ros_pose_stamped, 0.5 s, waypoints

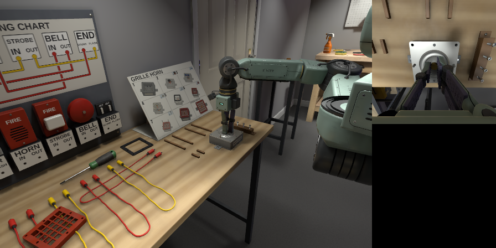R 636 -76 59, 0 1 -100, 20 -98 -1, 13. Base. Camera 131 483 449, 73 -52 -44, -60 -80 -6
pose: {position: {x: 0.6362, y: -0.0762, z: 0.0590}, orientation: {x: -0.995, y: -0.102, z: 0.000, w: 0.003}}
gripper: {position: 0.0126}
base: {forward: 0.0000, left: 0.0000, turn_left: 0.000}

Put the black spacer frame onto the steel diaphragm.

pose: {position: {x: 0.6362, y: -0.0762, z: 0.0590}, orientation: {x: -0.995, y: -0.096, z: 0.002, w: 0.000}}
gripper: {position: 0.0258}
base: {forward: -0.0001, left: 0.0003, turn_left: 0.000}
